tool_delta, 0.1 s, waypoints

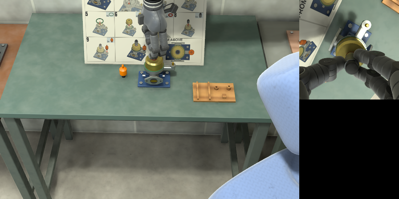R 0 926 1045, 0 100 0, 40 0 -92, 11, tips 0 -17 176, 15 16 177, -15 16 178. Base. Camera 1070, -1 75 66, 100 1 0

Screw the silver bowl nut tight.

R502501499500500597489t500513494i500490496m500489496 B500500500
